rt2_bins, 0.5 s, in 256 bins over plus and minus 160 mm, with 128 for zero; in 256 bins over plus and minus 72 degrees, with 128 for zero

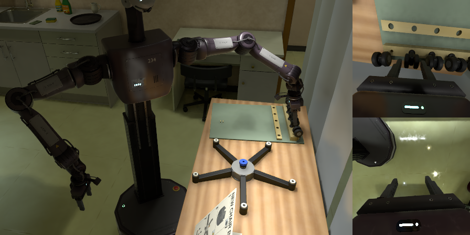R 286 -380 2, 0 0 -100, 86 -50 0, 75. L 252 781 98, 8 13 -99, -86 50 0, 51. Base. Camera 1352 -314 1127, -77 28 -58, 37 93 -4

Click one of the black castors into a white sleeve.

0 128 128 128 128 128 128 81 129 131 108 128 128 128 136 128 128 128
